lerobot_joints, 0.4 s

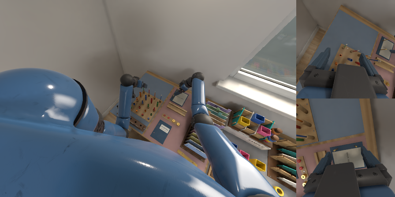R joints -14 42 53 20 -87 -66, 668 9 853, 6 37 -93, 99 -17 0, 94. L joints 15 2 129 9 -97 -3, 510 300 943, 57 0 -82, 13 -99 9, 94. Torso joints 645. Base. Camera 92 29 1555, 47 22 -86, 43 -90 0
{"right_j1.pos": -13.8, "right_j2.pos": 42.3, "right_j3.pos": 53.3, "right_j4.pos": 20.3, "right_j5.pos": -86.8, "right_j6.pos": -66.2, "right_grip.pos": 100, "left_j1.pos": 15.5, "left_j2.pos": 2.1, "left_j3.pos": 128.7, "left_j4.pos": 8.8, "left_j5.pos": -97.2, "left_j6.pos": -2.9, "left_grip.pos": 100, "t1.pos": 645.0, "forward.pos": 0.0, "left.pos": 0.0, "turn_left.pos": 0.0}

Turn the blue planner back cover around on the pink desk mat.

{"right_j1.pos": -14.8, "right_j2.pos": 43.8, "right_j3.pos": 45.7, "right_j4.pos": 20.5, "right_j5.pos": -80.8, "right_j6.pos": -67.9, "right_grip.pos": 100, "left_j1.pos": 15.5, "left_j2.pos": 2.1, "left_j3.pos": 128.7, "left_j4.pos": 8.8, "left_j5.pos": -97.1, "left_j6.pos": -2.9, "left_grip.pos": 100, "t1.pos": 645.0, "forward.pos": 0.0, "left.pos": 0.0, "turn_left.pos": 0.0}
